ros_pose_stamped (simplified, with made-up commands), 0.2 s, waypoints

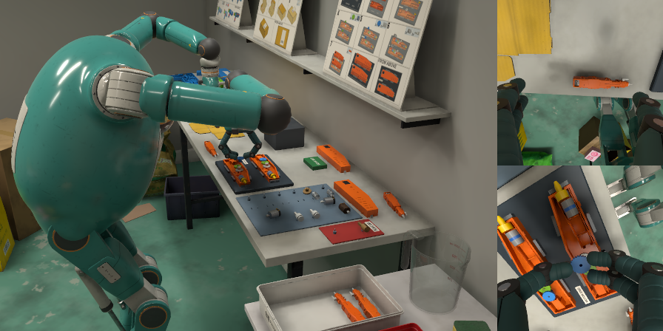R 384 -17 60, 0 -1 -100, -92 39 -1, 15, tips 0 -17 129, 12 15 131, -12 15 131. L 368 273 106, -1 0 -100, 0 -100 0, 126, tips 0 75 145, 12 -74 147, -12 -74 147. Base. Camera -22 -1415 661, 27 88 -39, 95 -30 -2
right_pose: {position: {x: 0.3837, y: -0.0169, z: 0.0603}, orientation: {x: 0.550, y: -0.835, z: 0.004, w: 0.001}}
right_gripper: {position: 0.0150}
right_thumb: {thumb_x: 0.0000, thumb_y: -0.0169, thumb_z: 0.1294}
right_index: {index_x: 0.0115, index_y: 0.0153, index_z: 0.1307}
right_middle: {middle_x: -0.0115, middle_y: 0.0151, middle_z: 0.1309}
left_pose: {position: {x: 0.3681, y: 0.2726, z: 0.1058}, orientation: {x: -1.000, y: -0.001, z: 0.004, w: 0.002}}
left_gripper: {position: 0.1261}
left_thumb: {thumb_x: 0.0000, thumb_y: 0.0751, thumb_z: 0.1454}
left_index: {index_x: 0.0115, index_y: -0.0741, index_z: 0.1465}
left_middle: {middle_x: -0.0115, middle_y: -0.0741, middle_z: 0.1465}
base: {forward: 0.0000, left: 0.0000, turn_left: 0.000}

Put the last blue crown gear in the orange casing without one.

right_pose: {position: {x: 0.3847, y: 0.0192, z: 0.0528}, orientation: {x: 0.658, y: -0.753, z: 0.004, w: 0.000}}
right_gripper: {position: 0.0001}
right_thumb: {thumb_x: 0.0000, thumb_y: -0.0139, thumb_z: 0.1278}
right_index: {index_x: 0.0115, index_y: 0.0132, index_z: 0.1294}
right_middle: {middle_x: -0.0115, middle_y: 0.0121, middle_z: 0.1297}
left_pose: {position: {x: 0.3681, y: 0.2725, z: 0.1058}, orientation: {x: -1.000, y: -0.001, z: 0.004, w: 0.002}}
